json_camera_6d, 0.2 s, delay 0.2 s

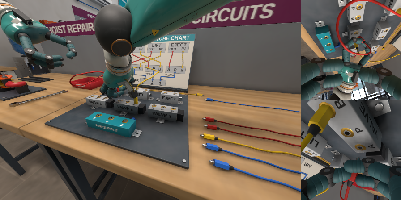R -116 -33 383, -26 35 90, -75 52 -42, 0, tips 0 -8 130, 12 0 128, -12 13 131. L -251 -120 304, 75 61 25, 32 -67 68, 20, tips 0 19 129, 12 -18 130, -12 -18 131. Base. Head 0 26. Camera 1060, 0 -90 -43
{"right": {"position": [-0.116, -0.033, 0.383], "rotation": [0.613, 0.780, -0.125, -0.746, 0.519, -0.418], "gripper": 0.000, "thumb": [0.000, -0.008, 0.130], "index": [0.012, 0.000, 0.128], "middle": [-0.012, 0.013, 0.131]}, "left": {"position": [-0.251, -0.120, 0.304], "rotation": [-0.583, 0.426, 0.692, 0.316, -0.665, 0.676], "gripper": 0.020, "thumb": [0.000, 0.019, 0.129], "index": [0.012, -0.018, 0.130], "middle": [-0.012, -0.018, 0.131]}, "base": [0.000, 0.000, 0.000], "head": [0.001, 0.449]}

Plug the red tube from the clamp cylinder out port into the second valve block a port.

{"right": {"position": [-0.116, -0.032, 0.383], "rotation": [0.613, 0.780, -0.126, -0.745, 0.519, -0.418], "gripper": 0.000, "thumb": [0.000, 0.001, 0.125], "index": [0.012, -0.005, 0.124], "middle": [-0.012, -0.003, 0.120]}, "left": {"position": [-0.251, -0.120, 0.305], "rotation": [-0.584, 0.427, 0.691, 0.316, -0.664, 0.677], "gripper": 0.019, "thumb": [0.000, 0.019, 0.129], "index": [0.012, -0.017, 0.130], "middle": [-0.012, -0.018, 0.131]}, "base": [0.000, 0.000, 0.000], "head": [0.001, 0.449]}
